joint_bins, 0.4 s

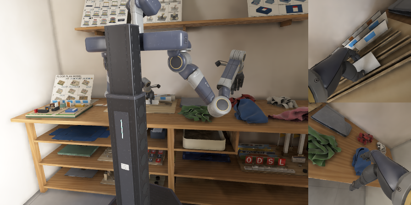R joints 94 47 -43 110 61 -103 -15, 352 -462 223, 0 0 -100, 100 0 0, 96, tips 15 -12 123, 21 106 124, 4 106 125, -13 107 122, -28 104 102. L joints 38 36 -62 81 5 -65 42, 601 211 33, 9 2 -100, -97 -23 -9, 28, tips 15 -27 123, 23 -70 125, 6 -70 124, -10 -41 59, -21 -41 53. Torso joints 556. Base. Camera -894 -515 477, 87 41 -26, 42 -91 -3

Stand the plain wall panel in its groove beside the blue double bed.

128 128 128 128 128 128 128 255 128 128 128 128 128 128 128 128 128 128 128 128 128 128 128 127 130 130 128 136 121 124 57 128 125 128 128 130 128 128 130 128 128 128 128 128 128 128 128 128 128 128
